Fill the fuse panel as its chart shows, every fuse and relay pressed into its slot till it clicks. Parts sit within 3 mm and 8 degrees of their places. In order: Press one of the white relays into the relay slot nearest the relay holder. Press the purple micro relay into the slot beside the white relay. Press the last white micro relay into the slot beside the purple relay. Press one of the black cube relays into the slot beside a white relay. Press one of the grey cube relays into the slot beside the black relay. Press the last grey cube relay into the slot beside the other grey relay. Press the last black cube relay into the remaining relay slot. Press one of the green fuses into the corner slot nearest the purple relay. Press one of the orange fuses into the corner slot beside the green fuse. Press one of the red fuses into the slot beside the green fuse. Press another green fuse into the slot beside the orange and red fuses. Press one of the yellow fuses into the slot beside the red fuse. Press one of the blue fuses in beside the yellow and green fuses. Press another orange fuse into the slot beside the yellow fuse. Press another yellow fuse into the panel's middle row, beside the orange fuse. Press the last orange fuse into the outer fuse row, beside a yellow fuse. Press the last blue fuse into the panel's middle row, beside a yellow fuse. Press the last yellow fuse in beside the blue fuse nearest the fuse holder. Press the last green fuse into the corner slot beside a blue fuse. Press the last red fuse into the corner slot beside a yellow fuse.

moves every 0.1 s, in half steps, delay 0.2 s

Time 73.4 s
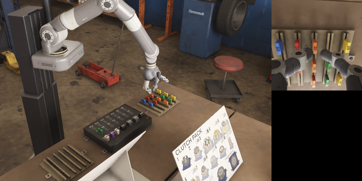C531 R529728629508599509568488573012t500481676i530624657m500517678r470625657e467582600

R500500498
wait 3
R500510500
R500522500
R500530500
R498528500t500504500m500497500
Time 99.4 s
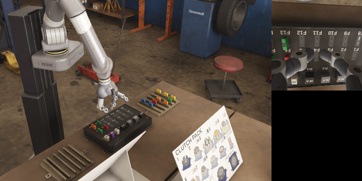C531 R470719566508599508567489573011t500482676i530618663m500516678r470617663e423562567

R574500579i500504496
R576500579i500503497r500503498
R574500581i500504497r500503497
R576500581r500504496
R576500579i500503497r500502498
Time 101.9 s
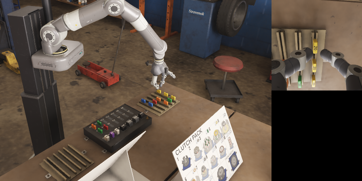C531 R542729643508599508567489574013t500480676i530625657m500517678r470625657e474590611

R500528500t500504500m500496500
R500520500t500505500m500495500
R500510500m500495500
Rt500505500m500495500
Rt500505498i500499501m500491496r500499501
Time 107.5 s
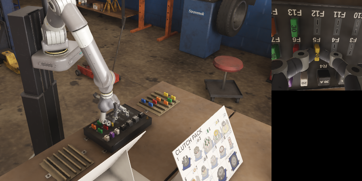C531 R469730547508599508567489574006t500485675i530596676m500514678r470597676e421573554

R502494500t500499499
R500470500
R503446506e469466517
R523446536i500507497m500501500r500507497e491466529
R546462566t500499501i500517490m500502500r500516491
R560482583t500498501i500521487r500515491
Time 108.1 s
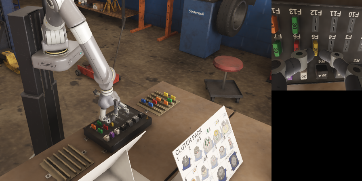C531 R470722549508599508567489573008t500483674i530596676m500515678r470597676e417567558

R563496589i500518487r500510493
R561500589t500498501i500512491r500512490
R563500589r500511491
R563500590i500505496r500509492
R561500591i500505496
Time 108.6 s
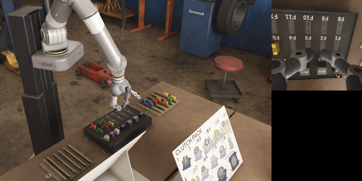C531 R487719572508599508567489574012t500482675i530619662m500517678r470617663e433565570

R561500589r500502498
R563500589
R563502590i500502498
R561506589
R554520577
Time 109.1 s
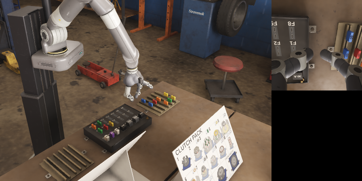C531 R504719597508599508567489574012t500481676i530623659m500517678r470624657e448567585

R542534560
R525540536
R509536513
R500520502
hold
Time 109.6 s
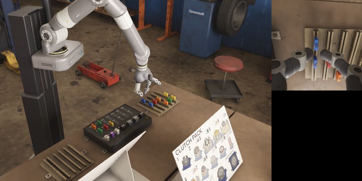C531 R516727614507599508567489574012t500481676i530623659m500517678r470625657e460575593

hold
hold
R500512498
R500524498
R500530500
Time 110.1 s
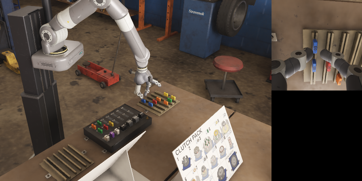C531 R516728614508599508567489574012t500481676i530623659m500517678r470625657e460576593

R500528500t500504500i500502498m500497500
R498520500m500496500
R500510500t500505500
R500504500t500505500m500496500
Rt500504498i500502498m500492497r500499501
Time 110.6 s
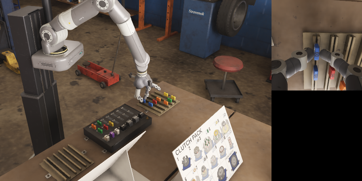C531 R515735613508599508567489574007t500484676i530622659m500514678r470625657e464580594

R500500500t500514493i500499501m500477488r500494505
R500496500t500522487i500495504m500464478r500493506
R500478500t500525487i500492506m500462477r500492506
R498458498t500525487i500491506m500462477r500492506
R493432493t500524487i500492506r500492506
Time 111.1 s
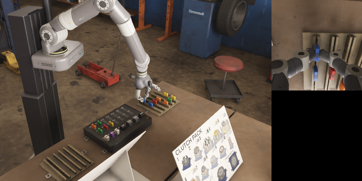C531 R515735613508599508567489574002t500487675i530618663m500512677r470619662e463579594

R480418482i500492505r500492505
R460436458i500492505r500492505
R440464435r500492505
R429486424i500494503r500492505
R426498423i500494503r500492504
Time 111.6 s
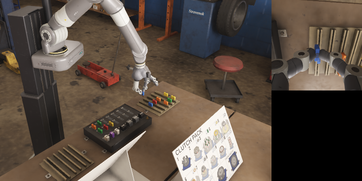C531 R509718607508599508567489574002t500487675i530605671m500512677r470607670e448566588

R426500423i500494503r500493503
R426500423i500495502r500494503
R426500423
R427500425i500497501
R426500423
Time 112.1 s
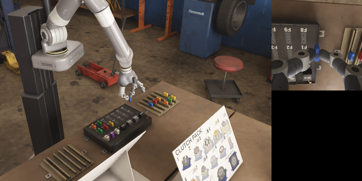C531 R489717585508599508567488574002t500487675i530597675m500512677r470596676e433562576

R426502423
R426502423
R429506426
R442522439
R456538456
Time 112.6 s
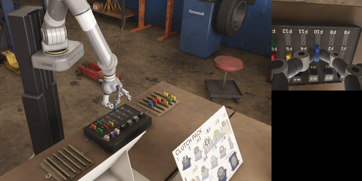C531 R468717564508599508567488574002t500487675i530595676m500512677r470595676e416561565

R478540476
R493532491
R500516500
hold
R500500502498500500500
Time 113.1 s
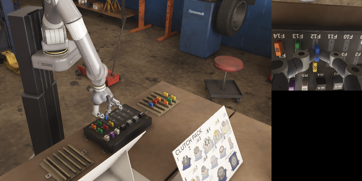C531 R460726556508599508567488574002t500487675i530595676m500512677r470595676e416567558

hold
hold
R498502500
R498506500
R498512500
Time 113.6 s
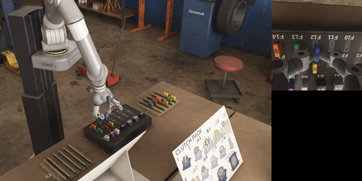C531 R460726556508599508567489574002t500487675i530595676m500512677r470595676e417566559

R500512500
R500508500
R500504500
hold
hold
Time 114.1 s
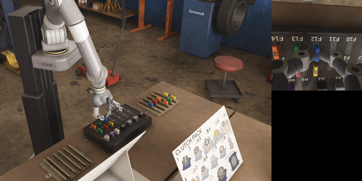C531 R460728556508599508567489574002t500487674i530595676m500512677r470595676e419568558

R500510500
R500520500
R500522500
R500524500
R500518500
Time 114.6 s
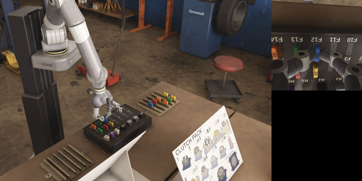C531 R460730556508599507567489574002t500488674i530595676m500512677r470595676e420569557

hold
hold
R500508500t500512495m500479491
R500500500t500500501m500499500
R500498502t500499500m500501500
Rt500499500m500501500
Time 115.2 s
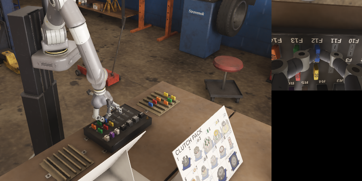C531 R460731556508599508567489574003t500487674i530595676m500513677r470595676e420569557

R500500500t500499499
R500494500t500500499
R500470500
R507448505m500499499
R531446525t500499500i500505497m500499500r500505497
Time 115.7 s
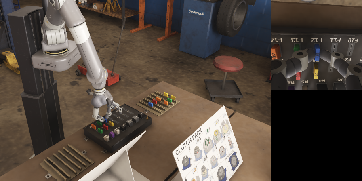C531 R460728556508599508567489574007t500485674i530595676m500515677r470595676e418567558

R559460547t500498501i500516492m500501501r500517491
R578480559t500497501i500517491m500502501r500520488
R582496565t500497502i500516490r500516490
R583500567t500497501i500514490r500513490
R585500566i500512491m500501500r500510492
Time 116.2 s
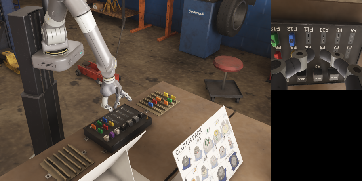C531 R476719568508599507567489574010t500483675i530612667m500516678r470614666e425562568

R583500567r500507494
R583500567i500503497
R582500565i500502498r500502498
R582500565
R583500567i500504496e549524526
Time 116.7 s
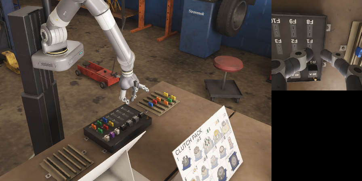C531 R499719587507599507567490574013t500481676i530622660m500517678r470624658e442566578

R583500567e547528526
R582500565502500500500e547528534
R584498564e548530538
R585500566i500503497e548532538
R580506565500500498500e548536536
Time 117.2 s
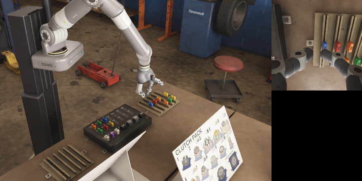C531 R522719605507599508567489573013t500481676i530622660m500517678r470624657e456574587

R570522556i500503497
R556538545
R533540525
R513534507
R502518500i500503497
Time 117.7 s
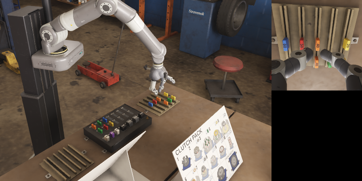C531 R539726619506599508567490573013t500481676i530621660m500517678r470624657e468586595

hold
R498500500
Ri500503497
R500500498
Ri500503497
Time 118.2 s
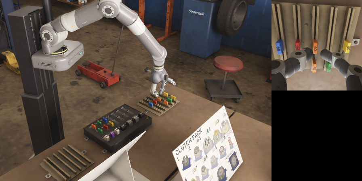C531 R539728619507599508567489573013t500481676i530620662m500517678r470624657e469587595

Ri500503497
R500500498i500506494
hold
Ri500507494
hold
Ri500504497
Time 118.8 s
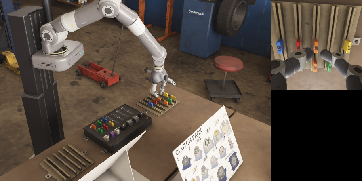C531 R540728618508599508567489573013t500481676i530620661m500517678r470624657e469587595

R500506500i500503497
R502518502
R502526502
R500530500
R498524498t500504500m500496500
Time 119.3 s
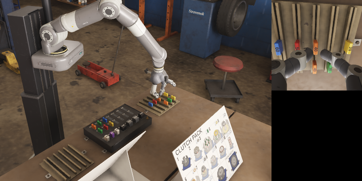C531 R540732619507599508567489573013t500481676i530625657m500517678r470624657e470590595

R498516498
R500508500t500504500m500496500
Rt500504500m500495500
R500498500t500504498i500499501m500492497r500499501
Rt500514493i500493506m500477488r500495504
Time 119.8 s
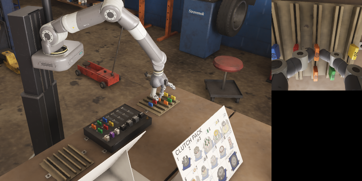C531 R540736619508599508567489573006t500485676i530625657m500514678r470624657e472593596

R500488500t500523487m500464478r500493506
R500470500t500525486i500492506m500462476r500492506
R496446496t500525487i500492506r500492506
R487422489i500492506r500492506
R471424471i500492505r500492505
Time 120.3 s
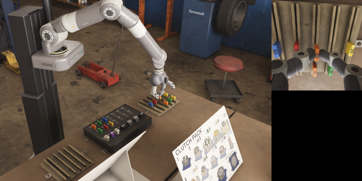C531 R539729618508599508567489573002t500487674i530616664m500512677r470615664e469588595

R449450449i500492505r500492505
R433476432i500492505r500492505
R429492426i500492505r500492505
R425498425i500492505r500492504
R425500425i500493503r500491504
